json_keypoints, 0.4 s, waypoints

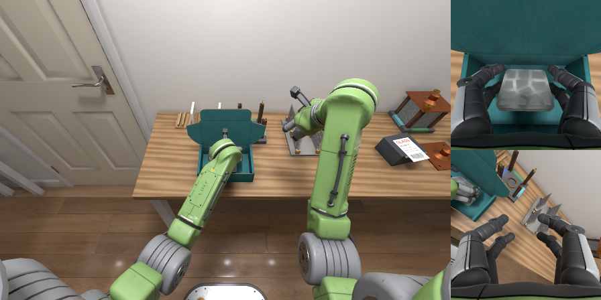R 561 -223 1121, 64 0 -77, 53 -72 45, 48, tips 18 -36 147, 18 28 147, -18 28 147, -18 -29 147. L 619 -1 882, 62 0 -79, -1 -100 0, 70, tips 18 43 147, 18 -43 146, -18 -49 146, -18 48 146. Base. Head 0 52. Camera 109 -1 1553, 62 0 -78, 0 -100 0
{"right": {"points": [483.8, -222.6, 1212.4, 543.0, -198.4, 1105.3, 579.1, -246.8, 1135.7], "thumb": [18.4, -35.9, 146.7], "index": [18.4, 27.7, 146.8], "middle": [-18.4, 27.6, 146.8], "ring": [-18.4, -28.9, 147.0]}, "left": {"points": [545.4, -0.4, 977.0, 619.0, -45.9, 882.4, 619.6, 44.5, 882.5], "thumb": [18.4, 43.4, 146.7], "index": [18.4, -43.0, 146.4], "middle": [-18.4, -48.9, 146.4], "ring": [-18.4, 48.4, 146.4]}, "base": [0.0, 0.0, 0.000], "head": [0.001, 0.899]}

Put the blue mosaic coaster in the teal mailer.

{"right": {"points": [483.8, -222.5, 1212.4, 551.1, -209.4, 1112.3, 570.8, -235.7, 1128.8], "thumb": [18.4, -23.0, 144.6], "index": [18.4, 14.8, 143.1], "middle": [-18.4, 14.8, 143.1], "ring": [-18.4, -15.0, 143.3]}, "left": {"points": [535.1, -0.7, 956.9, 608.7, -46.4, 862.3, 609.3, 44.5, 862.4], "thumb": [18.4, 42.9, 146.8], "index": [18.4, -43.3, 146.4], "middle": [-18.4, -4.7, 137.3], "ring": [-18.4, 4.8, 137.3]}, "base": [0.2, 0.0, 0.000]}
